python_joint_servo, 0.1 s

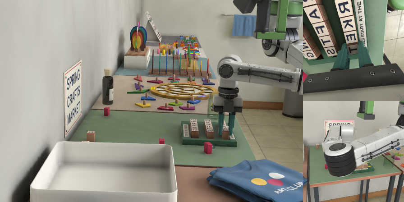R joints -111 78 94 126 -78 -94 -104, 545 239 42, 0 0 -100, -100 2 0, 24. Torso joints 325. Base. Camera 769 1767 508, 2 -97 -24, -100 -3 3
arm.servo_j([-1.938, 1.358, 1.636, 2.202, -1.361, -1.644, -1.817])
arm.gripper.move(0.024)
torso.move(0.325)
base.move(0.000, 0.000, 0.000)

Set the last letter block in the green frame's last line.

arm.servo_j([-1.941, 1.351, 1.646, 2.205, -1.349, -1.640, -1.820])
arm.gripper.move(0.000)
